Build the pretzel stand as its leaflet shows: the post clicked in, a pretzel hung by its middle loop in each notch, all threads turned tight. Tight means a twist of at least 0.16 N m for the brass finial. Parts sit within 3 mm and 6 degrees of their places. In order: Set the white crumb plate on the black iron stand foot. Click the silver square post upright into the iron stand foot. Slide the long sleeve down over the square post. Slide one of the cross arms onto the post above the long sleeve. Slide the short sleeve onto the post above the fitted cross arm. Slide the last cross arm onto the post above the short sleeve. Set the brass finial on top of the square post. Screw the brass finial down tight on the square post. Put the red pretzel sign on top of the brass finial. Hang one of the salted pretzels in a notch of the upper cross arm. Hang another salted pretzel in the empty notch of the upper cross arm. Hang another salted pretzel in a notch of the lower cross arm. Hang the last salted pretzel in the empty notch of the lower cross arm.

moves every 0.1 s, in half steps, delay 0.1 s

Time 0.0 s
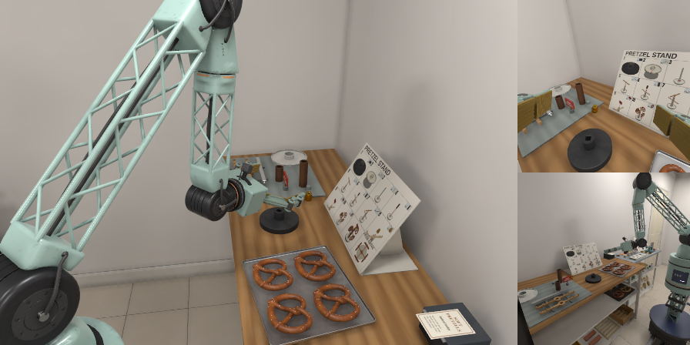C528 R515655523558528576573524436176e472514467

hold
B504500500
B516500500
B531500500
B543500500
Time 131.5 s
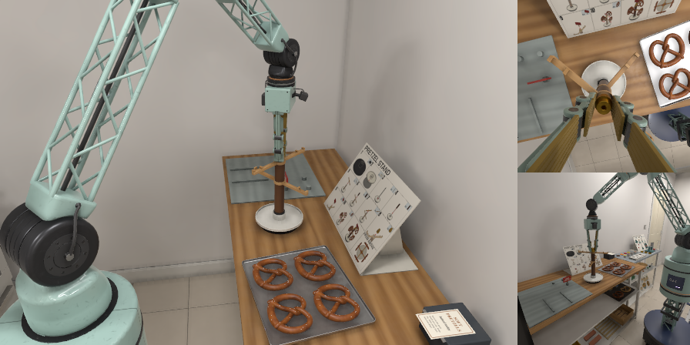C528 R517643554500600500476500403031e455490480

R500500500500500500496
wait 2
R501500502500534500500
R501500502500568500500
R500500500500580500500
R500500500500580500500
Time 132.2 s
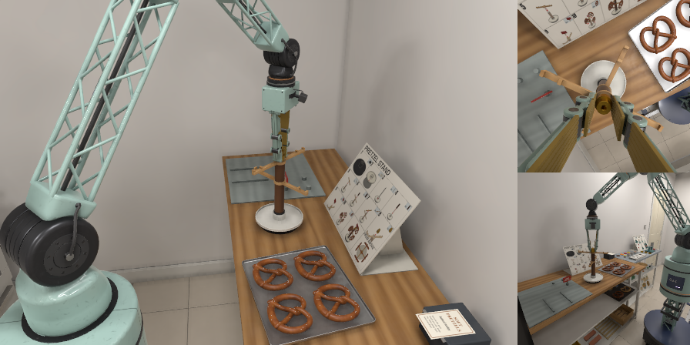C528 R517643554500600500439500421031e455490480

R501500502500580500500
R501500502500580500500
R501500502500580500500
R501500502500580500500
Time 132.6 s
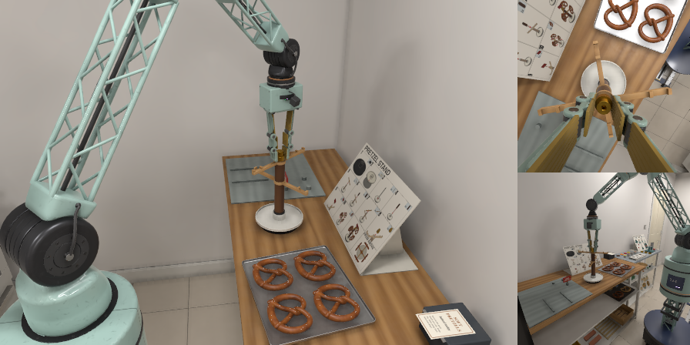C528 R517643554500600500405500470031e455490480

R501500502500580500500
R501500502500580500500
R501500502500578500500
R501500502500578500500
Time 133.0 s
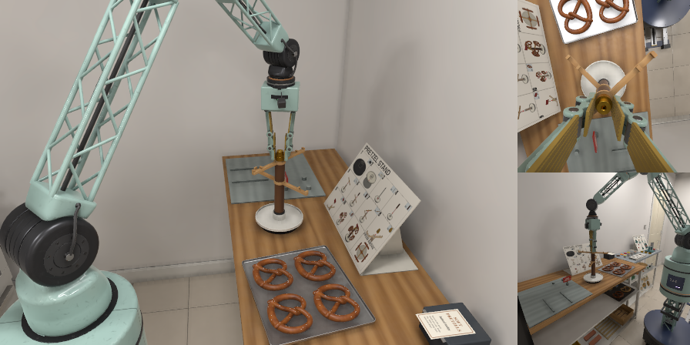C528 R517643554500600500405500531031e455490480

R501500502500580500500
R503500501500580500500
R503500501500578500500
R503500501500578500500
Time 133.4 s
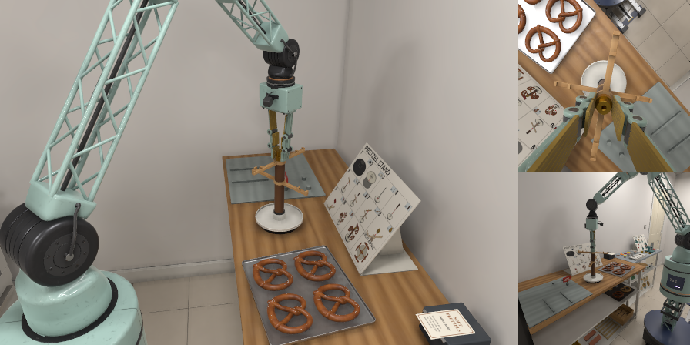C528 R517643554500600500439500579031e455490480

R501500502500580500500
R503500501500580500500
R503500501500580500500
R503500501500580500500
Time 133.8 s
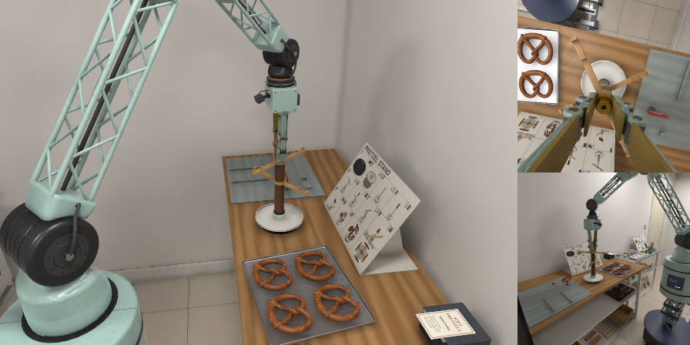C528 R517643554500600500496500600031e455490480

R503500501500580500500
R503500501500580500500
R503500501500578500500
R502500499500578500500
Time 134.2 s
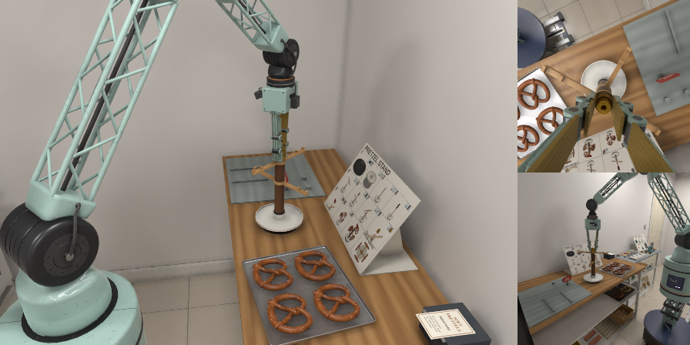C528 R517643554500600500554500584031e455490480

R502500499500580500500
R502500499500580500500
R502500499500580500500
R502500499500580500500
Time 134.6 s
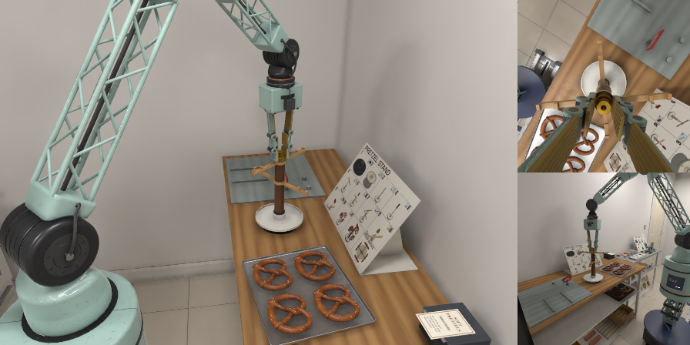C528 R517643554500600500593500537031e455490480

R502500499500578500500
R502500499500580500500
R502500499500580500500
R500500500500562500500
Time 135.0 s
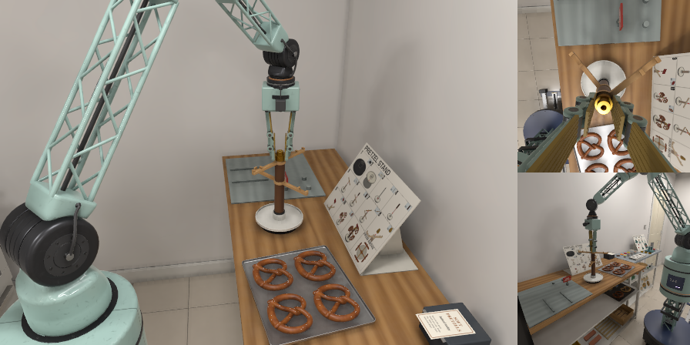C528 R517643554500600500598500479032e455490480

R500500500500538500506
R502500499500522500505
R502500499500512500500
R501500502500508500500
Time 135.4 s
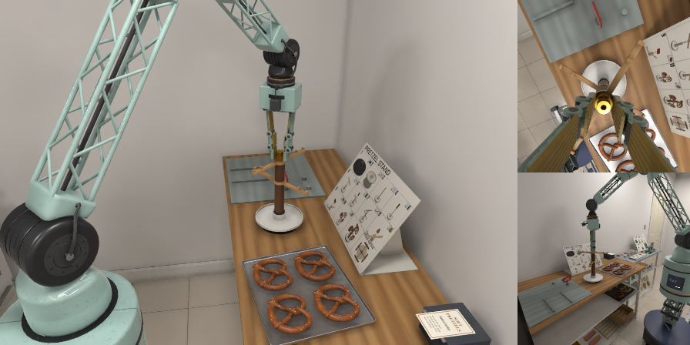C528 R517643554500600500592500460032e455490480

R501500502500508500500
R502500499500506500500
R502500499
hold
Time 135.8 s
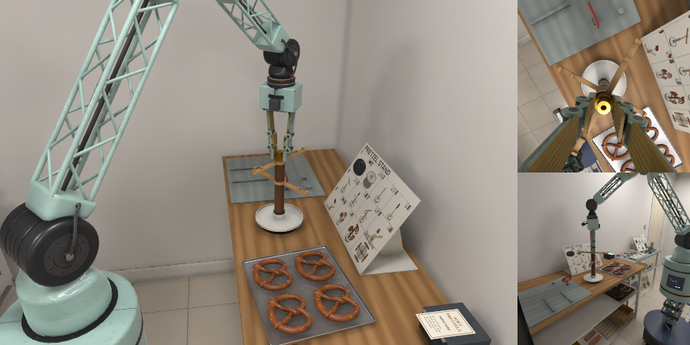C528 R517643554500600500590500456031e456490480

hold
R500500500500500500519
hold
hold
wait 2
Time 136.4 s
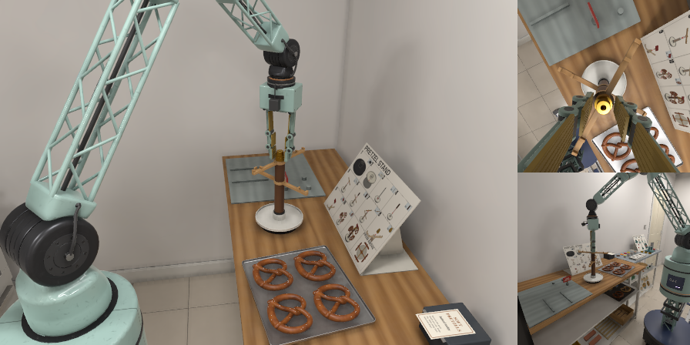C528 R517643554500600500590500456051e456490480

hold
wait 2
R500500500500466500492
R500500500500432500500
R500500500500420500500
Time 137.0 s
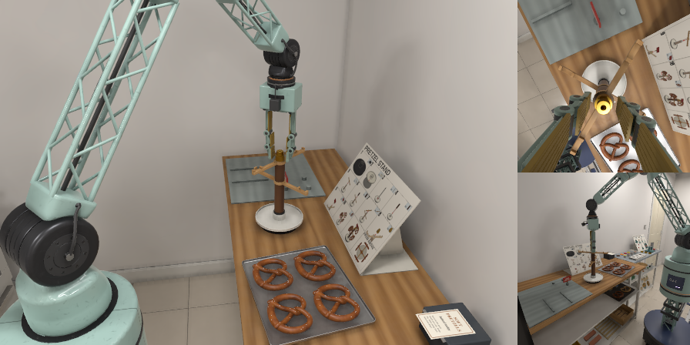C528 R517643554500600500596500473050e456490480

R500500500500420500500
R500500500500422500500
R500500500500446500500
hold
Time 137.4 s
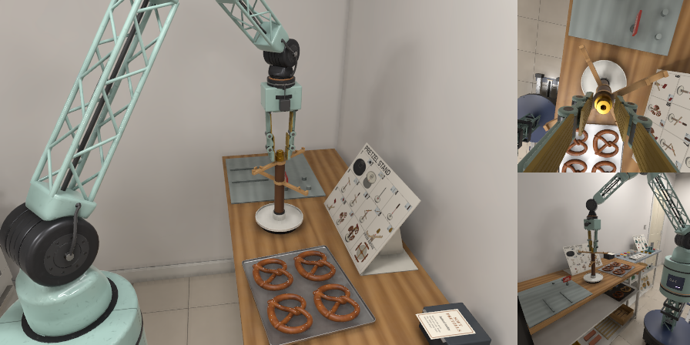C528 R517643554500600500595500530042e455490480

hold
R500500500500502500486
hold
hold
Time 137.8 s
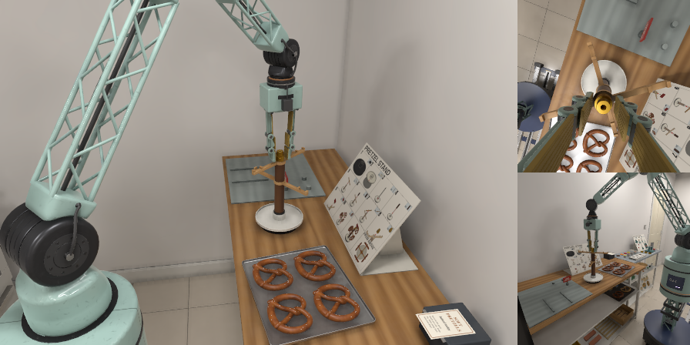C528 R517643554500600500594500534035e455490480

hold
hold
R501500502500500500495
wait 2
R500500500502534499500
R500500500502570499500
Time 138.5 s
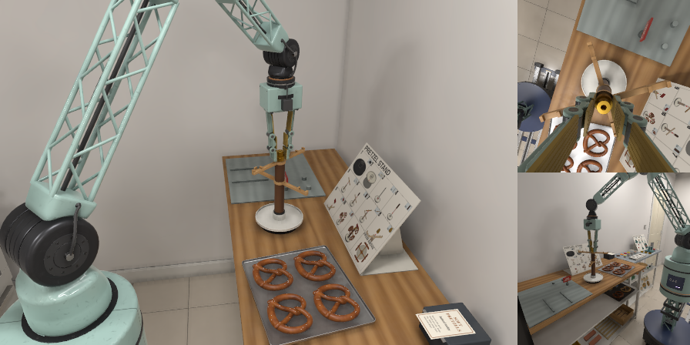C528 R517643554500600500595500531032e455490480

R503500501500584500500
R501500502500580500506
R501500502500560500500
R502500499500538500505
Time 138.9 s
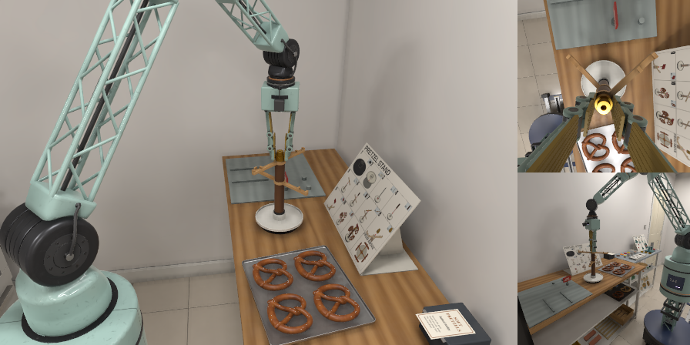C528 R517643554500600500596500473032e455490480

R502500499500522500500
R500500500500514500500
R500500500500508500500
R500500500500508500500
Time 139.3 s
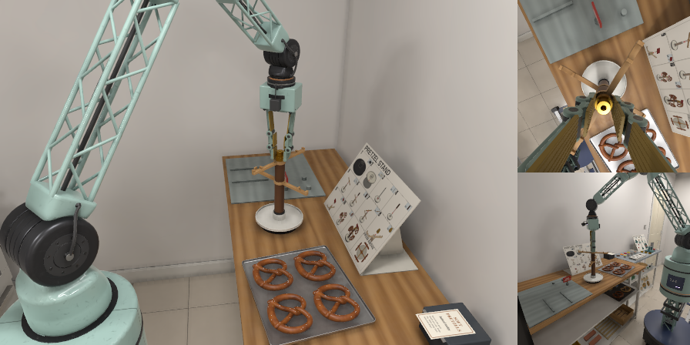C528 R517643554500600500591500459031e456490480

hold
hold
R500500500500500500519
hold
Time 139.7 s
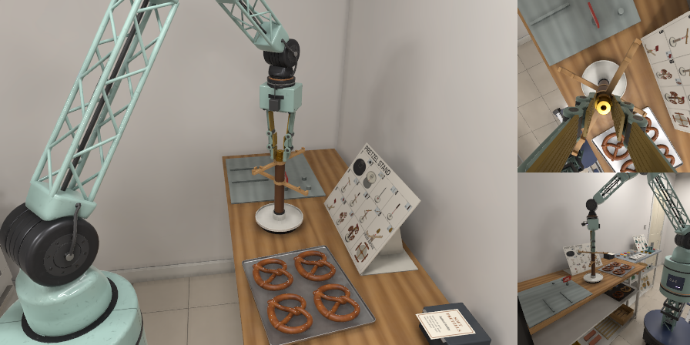C528 R517643554500600500590500456031e456490480

hold
hold
hold
hold
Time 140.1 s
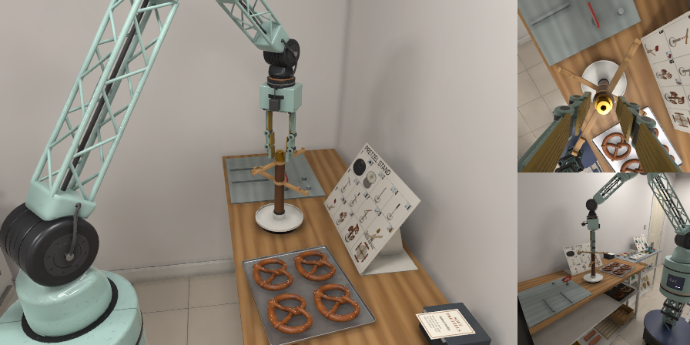C528 R517643554500600500590500456051e456490480

R500500500500466500492
R500500500500432500500
R500500500500420500500
R500500500500420500500
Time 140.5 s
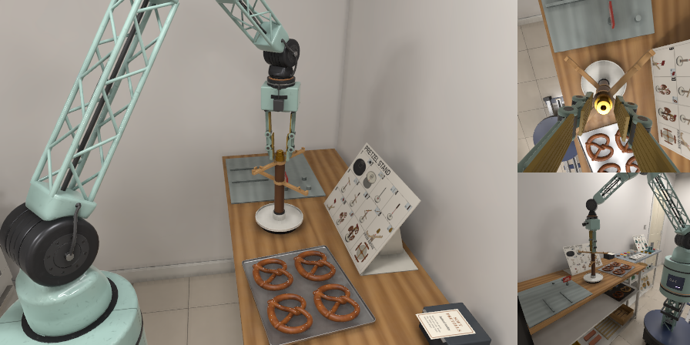C528 R517643554500600500600500496043e456490480

R500500500500422500500
R500500500500448500500
hold
R500500500500498500500
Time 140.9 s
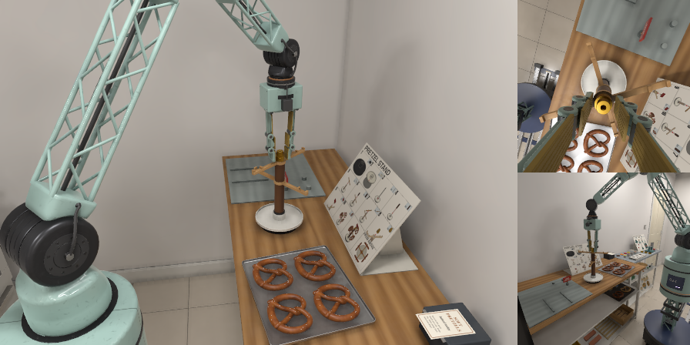C528 R517643554500600500594500534042e455490480

R500500500500500500485
hold
hold
hold
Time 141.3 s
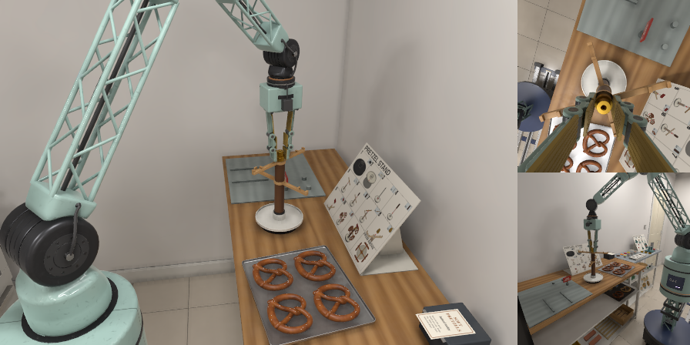C528 R517643554500600500594500534031e455490480

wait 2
R502500499500536500500
R502500499500570500500
R501500502500582500500
R501500502500580500500
